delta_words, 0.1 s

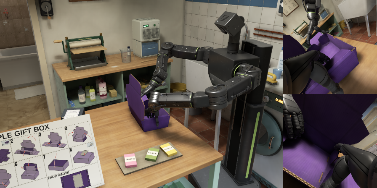R 19 700 1421, -1 98 -18, -95 -7 -31, 81, tips 12 -31 89, 18 110 90, 3 110 91, -11 111 88, -26 105 69. L 58 714 1224, 6 100 2, 25 0 -97, 81, tips 13 10 103, 17 -87 105, 4 -89 107, -10 -90 102, -24 -88 85. Base. Camera 765, -1 41 91, 100 3 0

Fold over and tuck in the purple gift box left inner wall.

R left 1 down 3 tipleft 1t499500500i500500500l500501500 L up 6 tipaway 0t500500499i501500500m500499499r500500500l500500500 B500500500
